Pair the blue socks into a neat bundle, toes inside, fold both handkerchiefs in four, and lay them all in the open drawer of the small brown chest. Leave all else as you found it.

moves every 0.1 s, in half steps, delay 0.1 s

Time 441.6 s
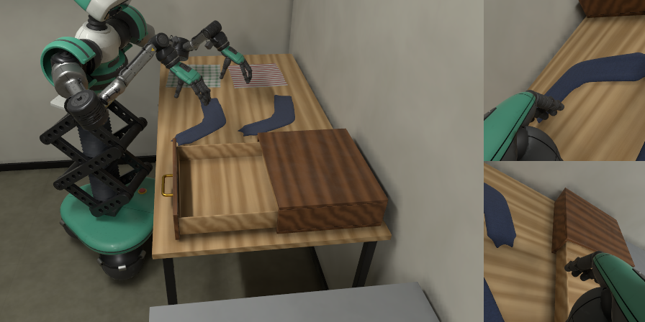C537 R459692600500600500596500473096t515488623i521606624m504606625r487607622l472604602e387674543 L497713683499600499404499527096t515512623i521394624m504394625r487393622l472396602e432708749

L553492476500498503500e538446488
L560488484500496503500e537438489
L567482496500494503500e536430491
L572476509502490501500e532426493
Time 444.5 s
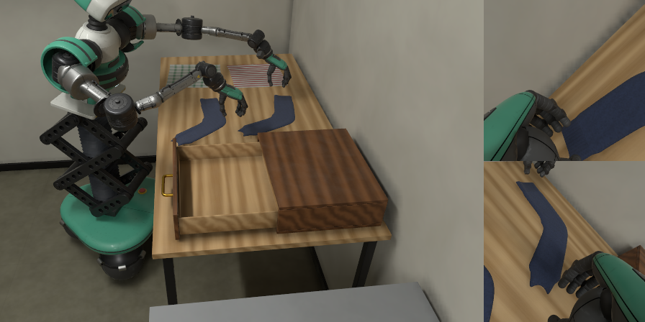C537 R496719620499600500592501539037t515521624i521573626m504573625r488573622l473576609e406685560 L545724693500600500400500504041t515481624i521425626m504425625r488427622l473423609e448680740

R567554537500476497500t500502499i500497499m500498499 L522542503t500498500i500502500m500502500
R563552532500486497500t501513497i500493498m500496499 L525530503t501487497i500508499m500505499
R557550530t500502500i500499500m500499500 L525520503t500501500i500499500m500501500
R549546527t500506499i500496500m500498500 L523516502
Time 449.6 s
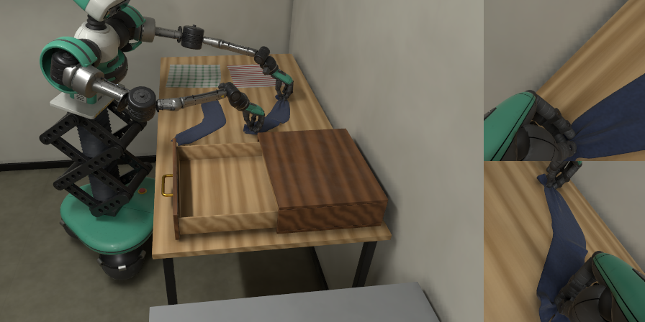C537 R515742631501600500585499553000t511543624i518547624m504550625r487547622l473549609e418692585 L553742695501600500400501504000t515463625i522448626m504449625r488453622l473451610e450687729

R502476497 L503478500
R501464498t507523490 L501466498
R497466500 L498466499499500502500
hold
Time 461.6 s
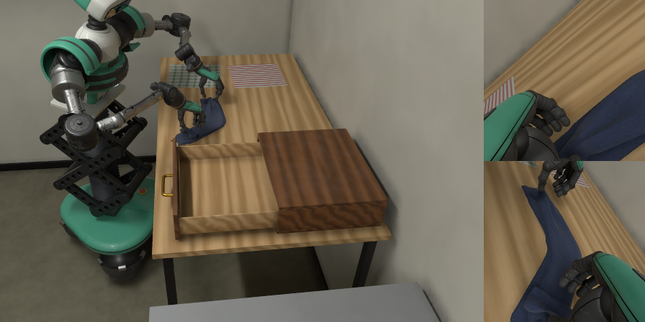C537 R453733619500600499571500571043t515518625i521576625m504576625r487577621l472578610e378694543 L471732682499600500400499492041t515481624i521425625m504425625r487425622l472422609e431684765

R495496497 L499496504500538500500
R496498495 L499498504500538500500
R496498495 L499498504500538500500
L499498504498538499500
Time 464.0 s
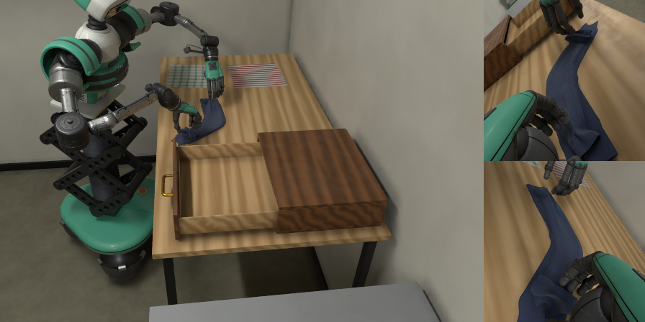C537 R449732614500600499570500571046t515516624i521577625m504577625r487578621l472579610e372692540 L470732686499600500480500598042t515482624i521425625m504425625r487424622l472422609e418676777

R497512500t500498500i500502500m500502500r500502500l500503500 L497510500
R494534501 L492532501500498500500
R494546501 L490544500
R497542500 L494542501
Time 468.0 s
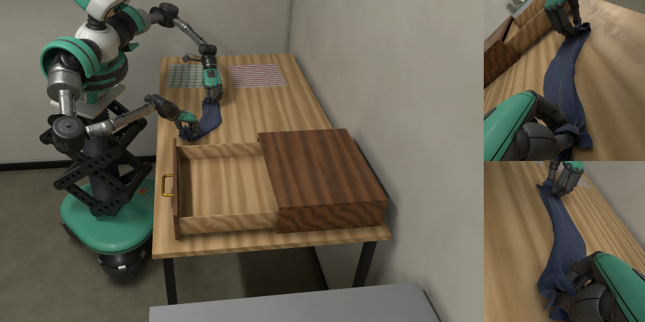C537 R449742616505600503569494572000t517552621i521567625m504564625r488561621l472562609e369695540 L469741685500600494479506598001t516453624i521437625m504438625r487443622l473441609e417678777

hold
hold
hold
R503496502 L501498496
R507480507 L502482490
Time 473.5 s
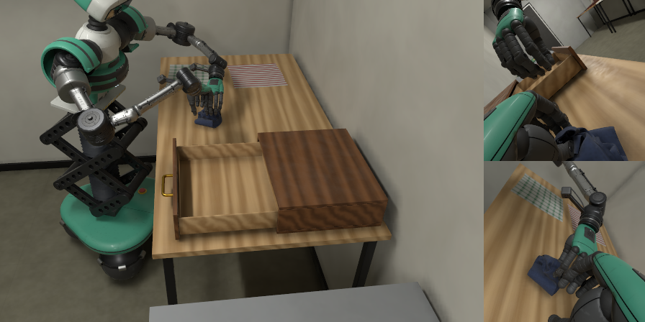C537 R461711615502599512523487597037t515521624i521573626m504573626r488574622l472576609e388691547 L471731644496593463508537593015t515466624i521436625m504436625r487436622l473434609e436692756

Lt500501500
hold
L500500500
hold
R497500493 L500500497t500501500i500499500m500499500r500499500l500499500
R493498465 L498500482
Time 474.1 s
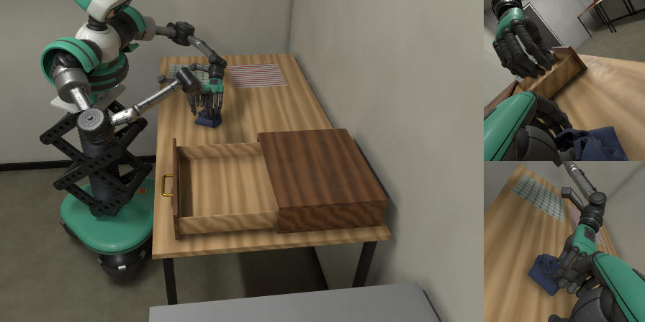C537 R461711615502599512523487597037t515521624i521573626m504573626r488574622l472576609e388691547 L471731644496593463508537593022t515472624i521435625m504435625r487435622l472432609e436692756

R485496438 L497500466t500502500i500498500m500498500r500498500l500498500
R482494421 L496498458503500500500
R481494426 L494488459506500499500t500504500i500496500m500496500r500496500l500497500
R486494446 L496458468516500499500l500497500
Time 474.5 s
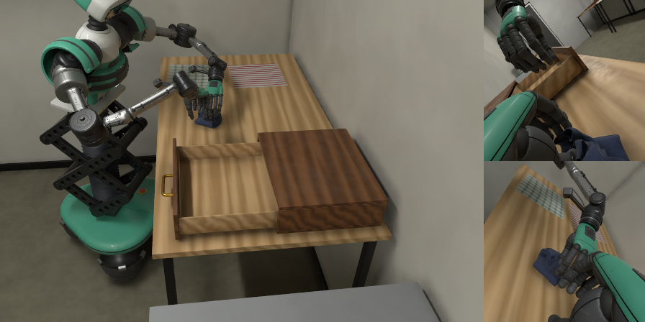C537 R459710604503599513523487596037t515521624i521573626m504573626r488574622l472576609e383690543 L471731638496593464508536593025t515473624i521433625m504433625r487433622l472430609e439693752

R494494471 L499428477526500498500t500503500i500497500m500497500r500496500l500497500e537444462
R496494485 L501410481531500497500t500504500i500496500m500496500r500496500l500496500e540428457
R497494490 L500418486530500496500
L499452492520500497500
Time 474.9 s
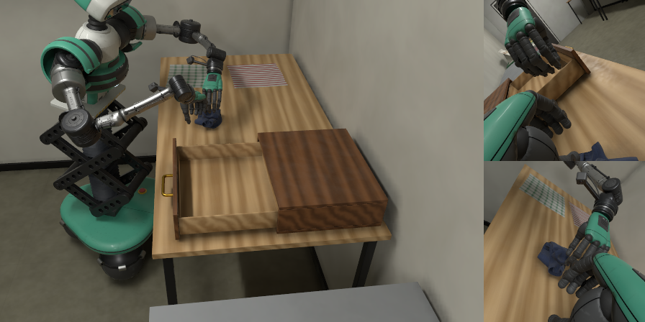C537 R457709597502599513523487597037t515521624i521573626m504573626r488574622l472576609e379689541 L471719633497598479509521597033t515477624i521429625m504429625r487428622l472427609e446684744

L500480497l500499500
hold
hold
hold
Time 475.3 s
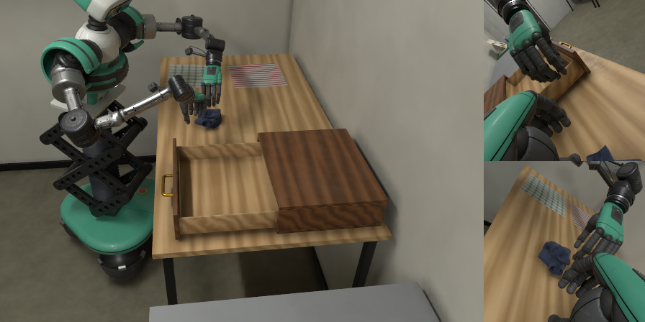C537 R457709596502599513523487597037t515521624i521573626m504573626r488574622l472576609e379689541 L470713633498599488509512599037t515479624i521427625m504427625r487427622l472425609e448679741

hold
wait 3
B499500502
B494502510
B487504525
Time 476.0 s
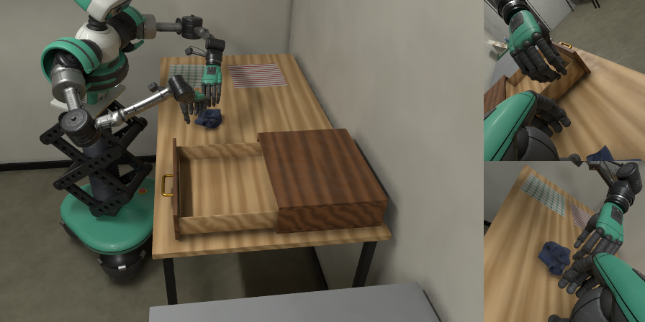C537 R457709596502599513523487597037t515521624i521573626m504573626r488574622l472576609e379689541 L470713633498599487509513599037t515479624i521427625m504427625r487427622l472424609e448679741

B479505541
B472506555
B466508565
B462509572
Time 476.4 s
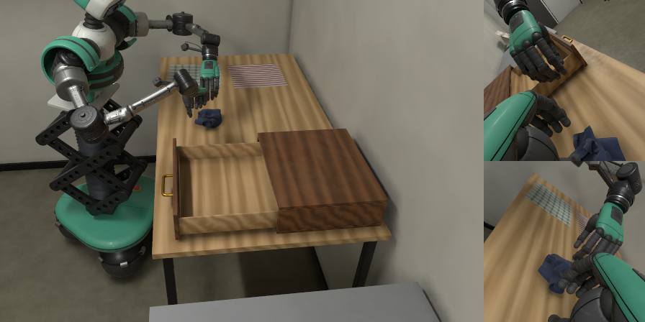C537 R457709611501599513513487598037t515521624i521573626m504573626r488574622l472576609e384689549 L467713649499599487499512599037t515479624i521427625m504427625r487426622l472424609e433679754

B461508574
B462507573
B465507568
B470507559
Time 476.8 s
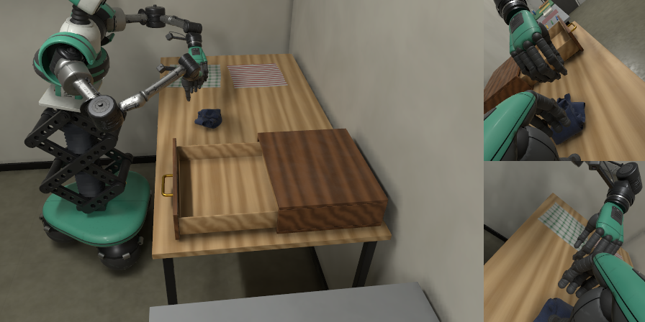C537 R450709641498599512492487599037t515521624i521573626m504573626r488574622l472576609e393689565 L452713681502599487478513597037t515479624i521427625m504427625r487426622l472424609e398679776

B477506547
B484504532
B492502516
hold
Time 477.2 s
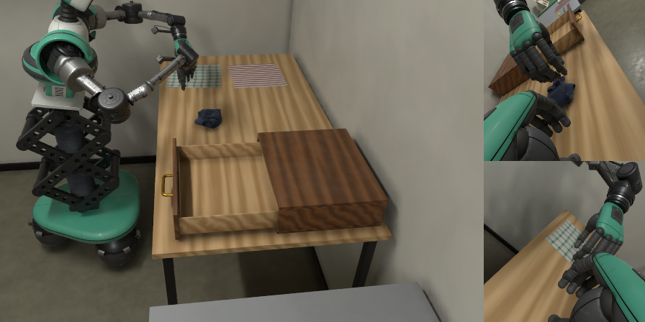C537 R443708661497599512478488597037t515521624i521573626m504573626r488574622l472576609e397689577 L439713700504599488465513593037t515479624i521427625m504427625r487426622l472424609e372679787

hold
hold
hold
R497498500
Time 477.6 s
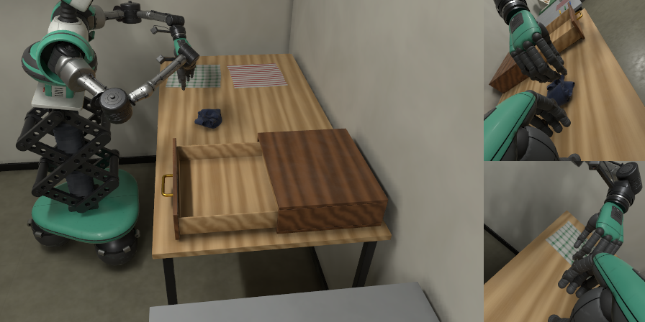C537 R443709661496599512477487597037t515521624i521573626m504573626r488574622l472576609e398689577 L439713700504599488464513592037t515479624i521427625m504427625r487426622l472424609e371679787

hold
hold
hold
hold
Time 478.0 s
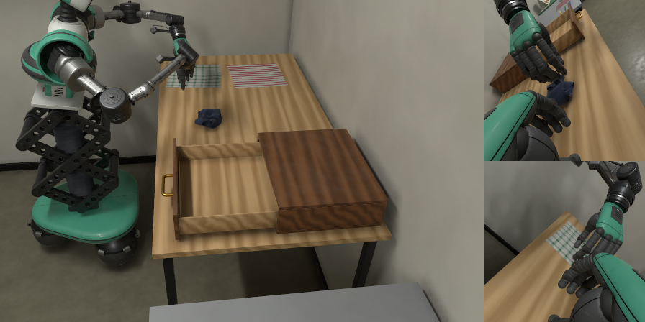C537 R443709661497599512477487597037t515521624i521573626m504573626r488574622l472576609e397689577 L439713700504599488464513592037t515479624i521427625m504427625r487426622l472424609e371679787

hold
R500504517498516499500t500496500i500504500m500503500r500503500l500503500 L499502522502490501500t500505500i500496500m500495500r500495500l500495500
R500508534498530499500t500495500i500505500m500505500r500505500l500505500 L502506543502478501500
R499510546497538500500 L504506557503472500500
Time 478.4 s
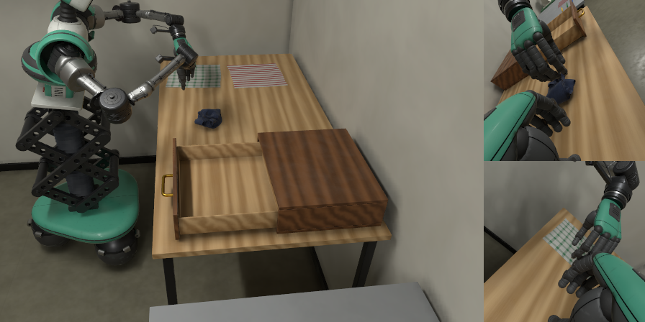C537 R443709663498599512484488598040t515519624i521575626m504575626r488575622l472577609e397689577 L439714703504599489460512591042t515481624i521425625m504424626r487424622l472422609e370679788

R499510546497540500500 L504506557503472500500
R501512544498540499500 L502506556503472502500
R502512543498538499500 L502508553503472502500
R501510544497538500500 L504508554503474502500
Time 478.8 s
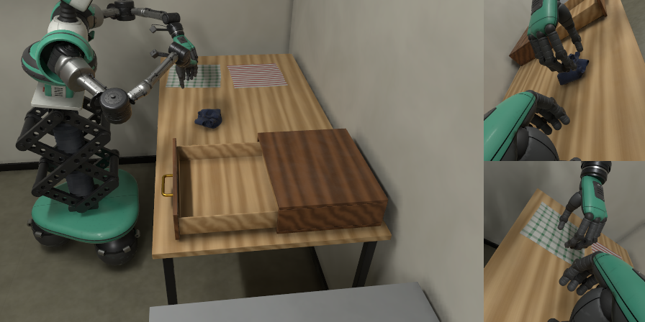C537 R444712671500599510509490599047t515516624i521578626m504578626r488578622l472581609e397690578 L440715713506599491444510582047t515484624i521423625m504422626r487422622l472420609e363678793

R501510544497538500500 L504508554503474502500
R501510544497538500500 L504508557503472502500e470488518
R501512544497540500500 L504508554502472501500
R501510544497540500500 L504506554502474501500
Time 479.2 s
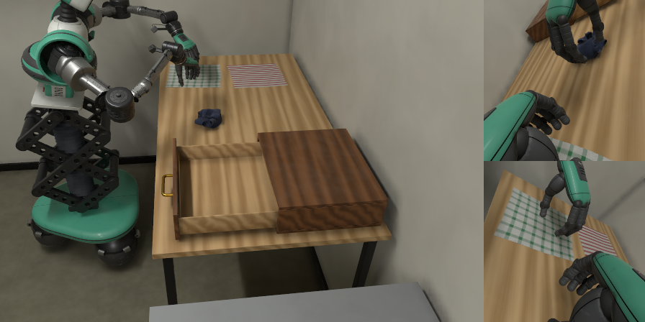C537 R444714681502600507539493592047t515516624i521578626m504578626r488578622l472581609e400691581 L441717726505600495427507568047t515484624i521423625m504422626r487422622l472420609e356677797

R501510544497538500500 L504506554503474502500
R501510544497538500500 L505506555503472502500
R501512544497540500500 L504506554503472502500
R501512544497540500500e525504552 L502508556503474502500
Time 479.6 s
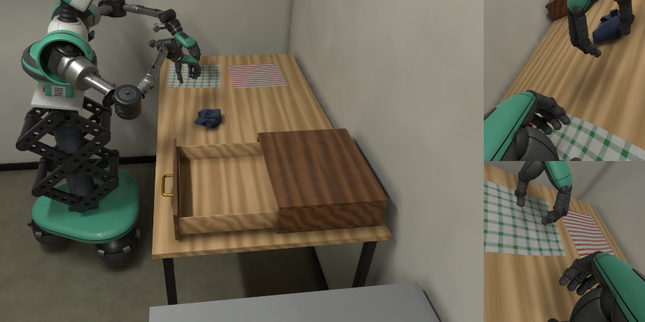C537 R445717690503600504563495578047t515516624i521578626m504578626r488578622l472581609e405692589 L442719737505600497415506553047t515484624i521423625m504422626r487422622l472420609e351676800

R501512544499538502500 L502506556503474502500
R501510544499538502500 L504506554502472501500
R501512544498540503500 L504508554502472501500
R501512544497540500500 L504508554500472503500
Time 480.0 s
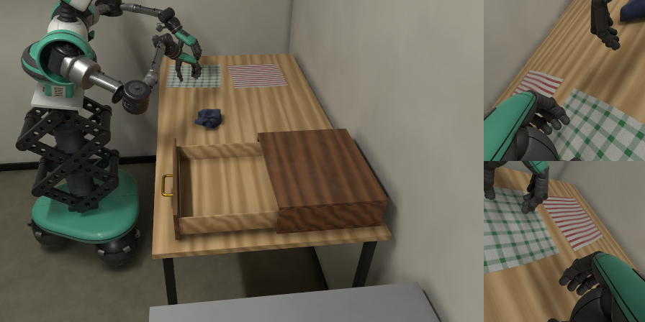C537 R445719699503600502582497557047t515516624i521578626m504578626r488578622l472581609e410694601 L442720748504600499407504535047t515484624i521423625m504422626r487422622l472420609e346675802

R503512544499538502500 L505508555502472504500
R503512544499538502500 L505506555502474504500
R502512546498538503500 L504506554502474501500
R501516547499540502500 L503510558502472501500
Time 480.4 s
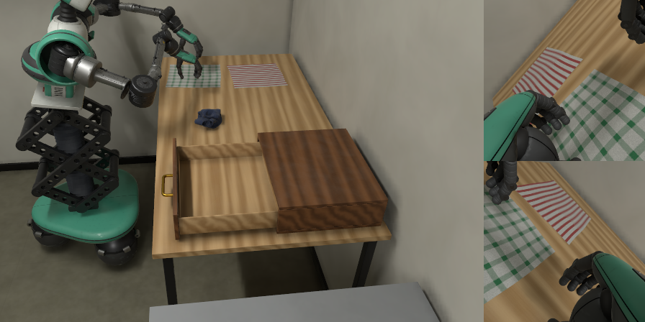C537 R446722708501600500595499532047t515516624i521578626m504578626r488578622l472581609e413695616 L443722760501600500401501517047t515484624i521423625m504422626r487422622l472420609e343675803

R502518553499538502500e501496582 L504516564500474503500
R502528560499532502500e496498583 L506526571500478503500
R503538566499524502500e490502584 L506536575500482503500e488498504
R502548567500514500500e484508574 L503544573
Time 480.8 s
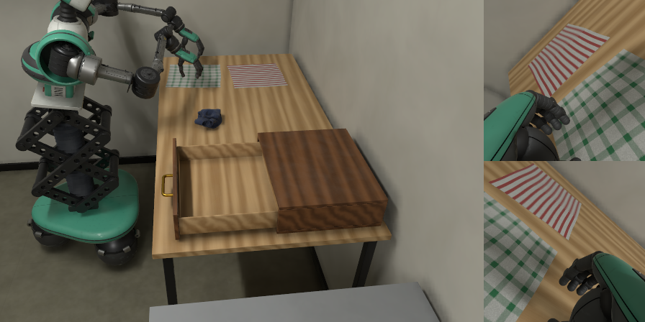C537 R446727720499600499600501508047t515516624i521578626m504578626r488578622l472581609e413695633 L444726773499600501400499499047t515484624i521423625m504422626r487422622l472420609e341676803

R503546561 L502542563
R501530537 L501530537
L501510513501500498500
hold
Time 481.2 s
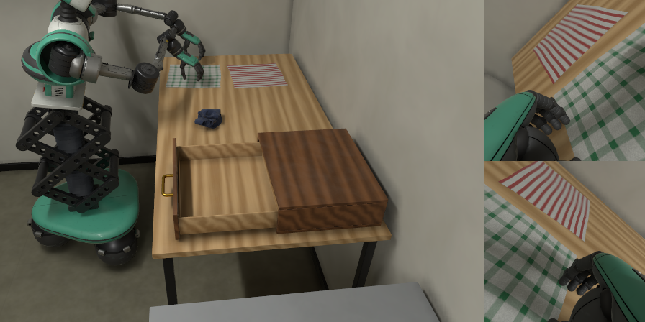C537 R446735730499600499600501503047t515516624i521578626m504578626r488578622l472581609e410696645 L445734784499600500400499497047t515484624i521423625m504422626r487422622l472420609e339676804

hold
hold
hold
R504510501 L506512499
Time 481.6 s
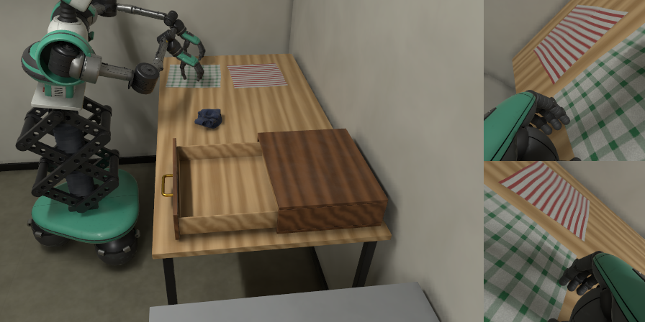C537 R446735730500600499600500503047t515516624i521578626m504578626r488578622l472581609e410696645 L445733784499600501400499497047t515484624i521423625m504422626r487422622l472420609e339676804

R516528499 L515534496
R517540497 L516546494
R508538499 L510544497
R500528500 L501532498
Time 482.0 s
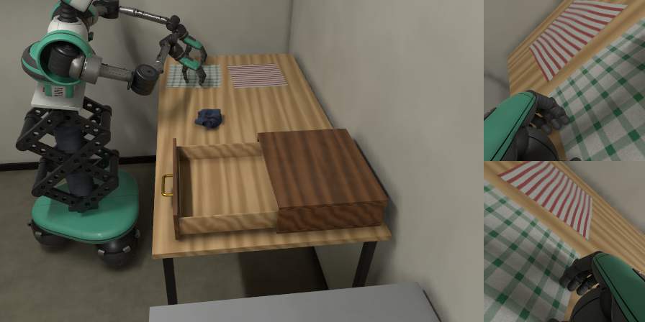C537 R449741730499600499600501503047t515516624i521578626m504578626r488578622l472581609e409698645 L447740783499600501400499497047t515484624i521423625m504422626r487422622l472420609e341678803

R499516502 L498520499
R498516499 L497518500i500499500
R500514500
L497516500
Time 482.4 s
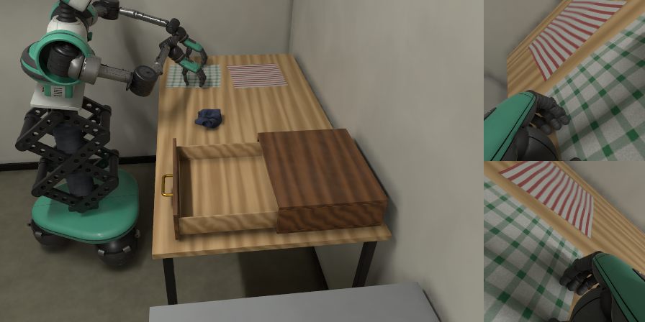C537 R449742730501600500600499503046t515517624i521578626m504579625r488578622l472581609e408699645 L447742783501600501400501496047t515484624i521423625m504422625r487422622l472420609e342679803

Rm501499500 Li500499501
R500512500t501505500i500494499m500495500r500495500l500493500 L499514502t500496500i500504500m500505500r501506500l500504500
Ri500494500
R503512500m500495500r500495500l500494500 Li500505500r500506500l500505500
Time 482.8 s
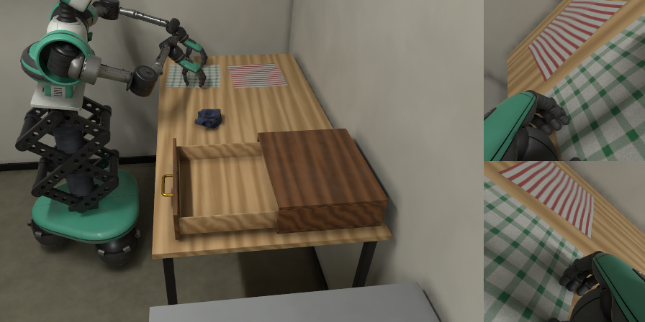C537 R449742730500600500600500504043t515518624i521575625m504576625r488576622l472577609e408699645 L447742783501600501400501496045t514483624i521423625m504424625r487425622l472422609e342679803

Ri500496500m500496500r500495500l500494500 Lt501496500m500504500r500506500l500505500
Rt500504500i500495500m500496500r500495500l500494500 Li500504500m500504500r500506500l500505500
Ri500495500m500496500r500495500l501494500 Lt501496500i500505500m500504500r500506500l500505500
R501510498t500504500i500495500m500496500r500495500l501495500 Lm500504500r500506500l500505500
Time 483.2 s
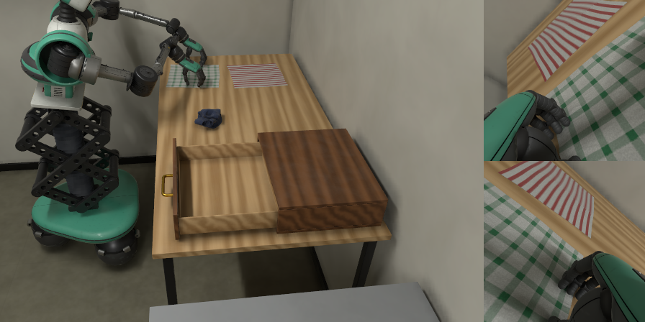C537 R449742730500600500600500504037t515519624i521571625m504571625r488570622l472569609e408699645 L448742783501600501400501496039t514482624i521426625m504429625r488432622l472428609e342679803

Rt500505500i500495500m500496500r500495500l500495500 Lt501496500i500504500m500504500r500506500l500505500
R501512498t500505500i500495500m500496500r500495500l500496500 Lt500495500i500505500m500504500r500506500l500505500
Rt500505500i500494500m500496500r500495500l500496500 Lm500504500r500506500l500505500
Rt500505500i500494500m500496500r500495500l500496500 Lt500495500i500505500m500504500r500506500l500506500
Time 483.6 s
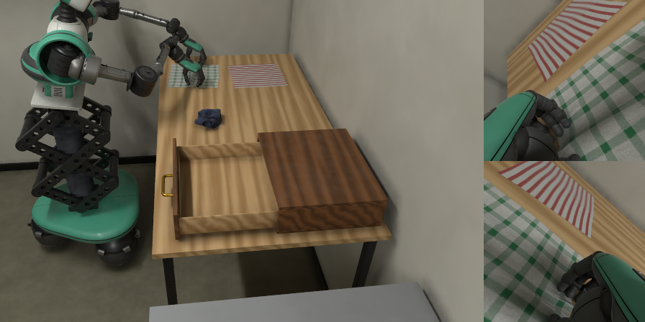C537 R449742730500600500600500504029t515522624i521566626m504566625r488564622l472564609e408699645 L448742783501600501400501496032t515479624i521429625m504434625r488439622l472434609e342679803

Rt500506500i500494500m500496500r500495500l500496500 Lt500495500i500505500m500504500r500506500l500506500
Rt500506500i500494500m500496501r500495500l500496500 Lt501495500i500505500m500504500r500506499l500506500
Rt500506500i500494500m500496501r500495500l500496500 Lt501494500i500505500m500504500r500506499l500506500
Rt501507500i500493500m500495500r500495500l500496500 Lt501494500i500506500m500504500r500506500l500506500
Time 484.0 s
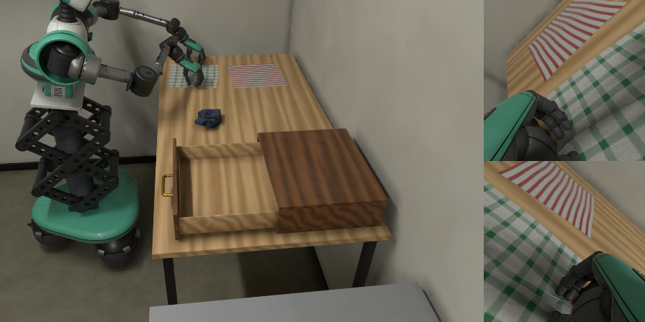C537 R449742730500600500600500504019t514527625i521560626m504561626r488558622l472559609e408699645 L448742783501600501400501496024t515475624i521433626m504439625r488447622l472441609e342679803

R503512500499500502500t501507500i500493500m500494500r500495500l500496500 Lt500494500i500506500m500505500r500505500l501506500
Rt500507500i500493500m500494500r500495500l500495500 Lt500494500i500506500m500505500l501506500
Rt500507500i500492499m500494500r500495500l500495500 L496514502500500503500t500494500i500506500m500505500l501505500
Rt500507500i500493498m500494500r500495500l500495500 L496514502t500494500i500507500m500505500
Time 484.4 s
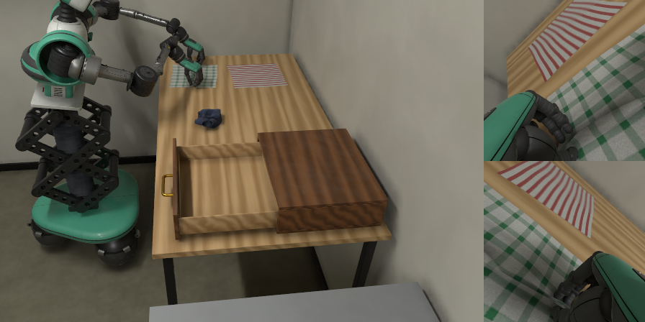C537 R449742730500600500600500504006t515533625i521553626m504555626r488551622l472553609e408699645 L448742783501600501400501496013t515469625i521438626m504444625r488453622l472449610e342679803

Rt500502499m500494499 Lt500494500i500507500m500505500
Rm500493499 L499516502500500503500t500494500i500507499m500505500
R501514498499500502500t501514496i499493498m500497498 Lt500494500i500508499m500505500
Rt502523493i499490496m501496497 Lt500493500i500507499m500504500
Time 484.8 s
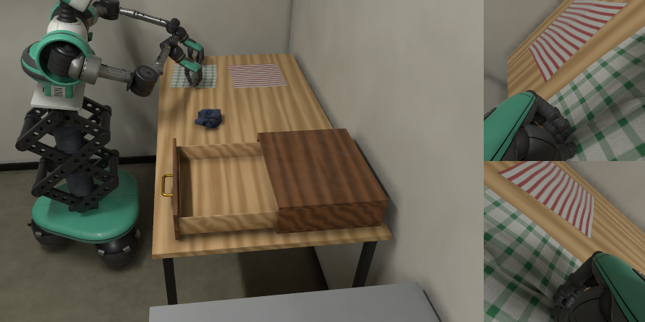C537 R449742730500600500600500504001t514533625i521549625m504549626r488547622l472549609e408699645 L448742783501600501400501496001t515463625i521445626m504450626r488453621l473451610e342679803

R500512500t504529489i499487494m501495496 Lt500498500i500507499
L498516503t501491497m500504498
Lt501481493i499511496m501507497
R503512500i494489495 Lt503472489i498514494m501509496
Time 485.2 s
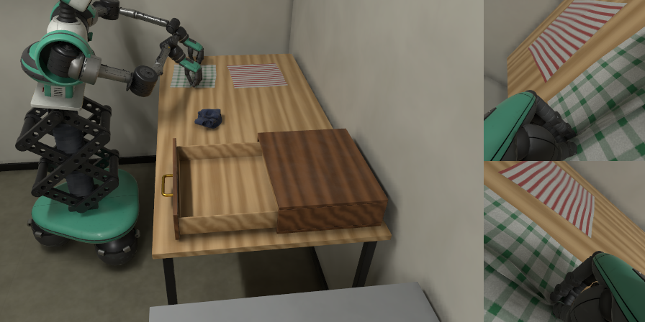C537 R449742730499600500600501504000t514537624i526548625m504552625r488547622l472549609e408699645 L448742783501600501400501497000t515464626i521448626m504451626r488453621l473451610e342679803

L498514503t503470488i498514494
Rt504525490
Ri499486494
hold
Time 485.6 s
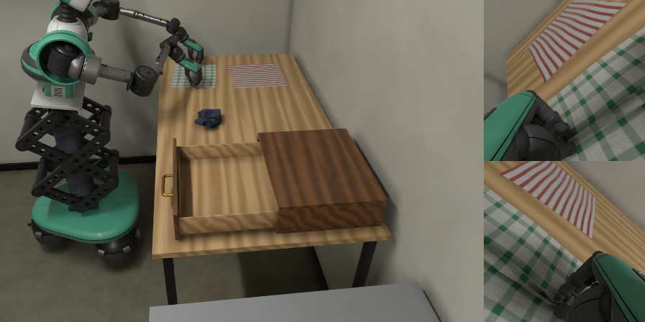C537 R449742730500600500600500504000t511538624i519551626m504552625r488547622l472549609e408699645 L448742783501600501400501497000t514463625i520448626m504451626r488453621l473451610e342679803

hold
R503498495 L498500506499500502500
R503482495 L498484506
R503468495 L500470507m501509495
R501464496 L499464504
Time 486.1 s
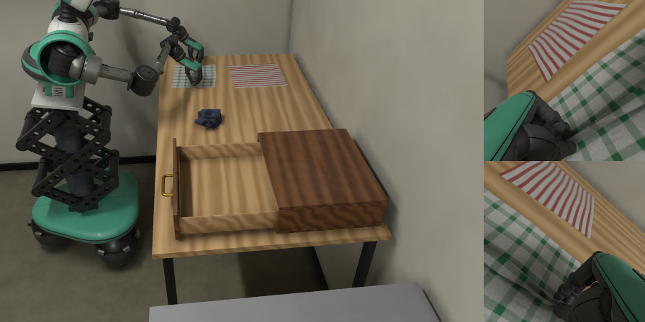C537 R449740730499600500600501504000t512538624i520551626m504552626r488547622l472549609e409699645 L448740783500600500400500497000t515462625i520448626m504450627r488453621l473451610e342679803

R499476494500500497500 L498474503
R499490494
hold
hold
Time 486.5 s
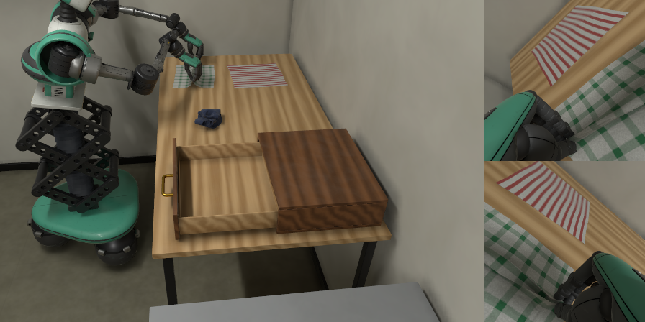C537 R449736730500600500600500504000t512538624i520551626m504552626r488547622l472549609e409697645 L448736783500600500400500497000t515462625i520448626m504450627r488453621l473451610e341678803

R502464497 L499462504500498500500
R502428497 L499424504
R502406497e513456506 L500402503
R506410492e514454505 L503406500
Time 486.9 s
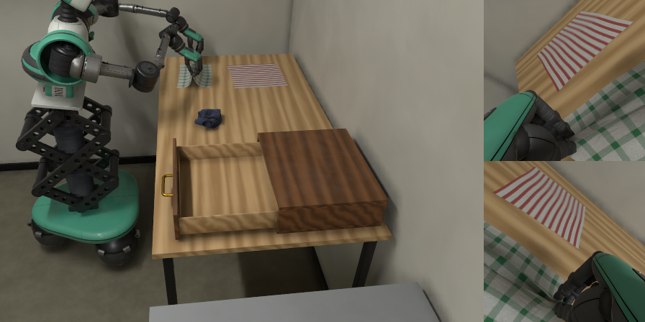C537 R450727730500600500600500504000t512538624i520551626m504552626r488547622l472549609e410695645 L448727783500600500400500496000t515462625i520448626m504450627r488453621l473451610e341676803

R524416480 L518412488501498498500
R541428466500500497500 L534426473501496496500
R561450448500498493500 L554448455500496493500
R571470437500496490500 L564470445500496490500e561492477
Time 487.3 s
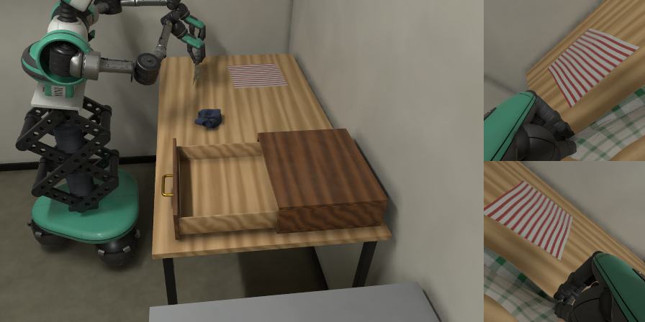C537 R455711726502600500600498504000t512538624i520551626m504552626r488547622l472549609e413687644 L453710779503600500400503495000t515462625i520447626m504450627r488453621l473451610e345673802

R577484432501496488500 L570484439501496488500e564494472
R580490432501496488500 L570488439502496487500
R580494432499496487500 L570490439502496487500
R578492430499496487500 L570490439502494487500
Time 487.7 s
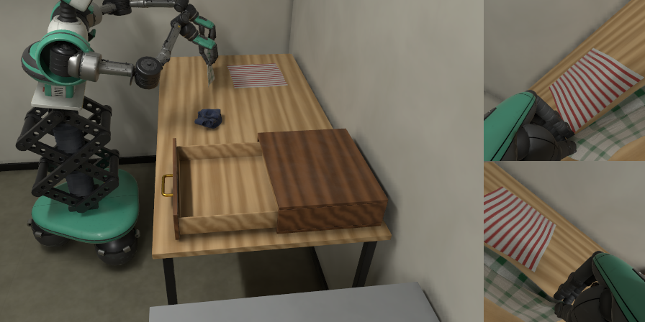C537 R471708713509600501599491507000t512538624i520551626m504552626r488547622l472549609e415685634 L467707766510599500401510493000t515462625i520447626m504450627r488453621l473451610e357672797

R577494429500496486500 L568492438502494487500
R571500430502496484500e502500442 L561500438503494485500
R538524439502498480500 L529522449503496478500
R499546453502498472500 L492546463504498471500e481528513
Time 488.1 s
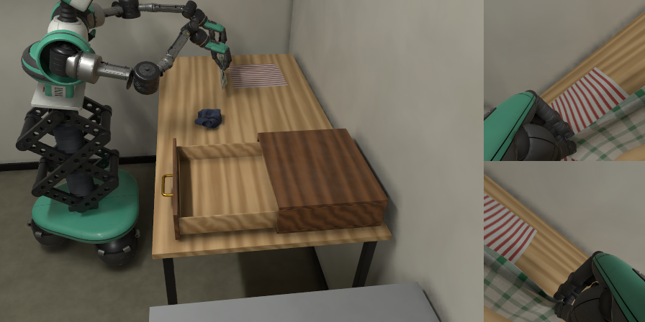C537 R486707700520598502597480510000t512539624i520551626m504552626r488547622l472549609e416686623 L480707753519598502402519489000t515462625i520447626m504450627r488453621l473451610e370673788

R462560471502498472500 L458560480504498471500e454534534
R441560483501500474500 L440560492502500472500e445536537
R432560489503500478500 L433560497502500477500e439536535
R434556490503500482500 L433556497503500482500
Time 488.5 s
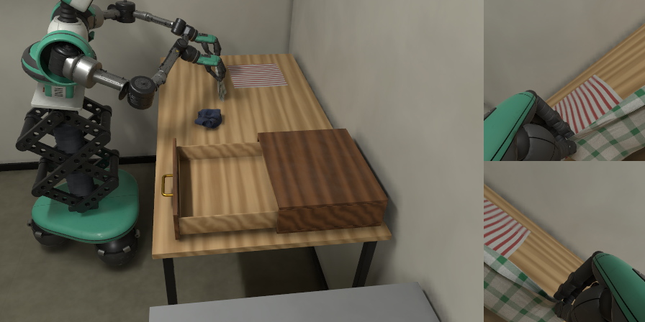C537 R479719695538593504592462511000t512539624i520551626m504552626r488547622l472549609e413694611 L473719749538592504408538489000t515462625i520448626m504450627r488453621l473451610e363680793

R435554488502500484500 L433552494502500484500
R435552488499502487500 L432550496502500487500
R434546490500502490500 L433544497501498491500
R436540489e483522483 L436540497502498494500
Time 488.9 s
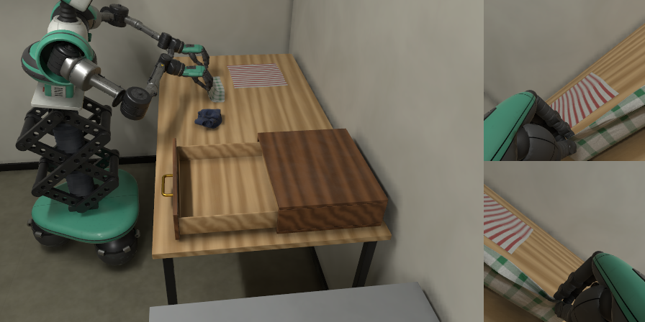C537 R467728694547588505588453510000t512539624i520552626m504552626r488547622l472549609e407702605 L461728747547588505412547490000t515462625i520448626m504450627r488453621l473451610e352686798

R439536489500500497500e487516484 L439536496
R443530491m501493497 L441530497t503473489
R447524492500500500500t504516494i500491496m500498498r499504500l499504501 L445522498500500500500t502481492i501508496m500503496r500496501l499496500
R454516492t503501498i501504499m500507499r499514501l499511501 L452516498t501497497i501493500m500492499r500489501l498487501
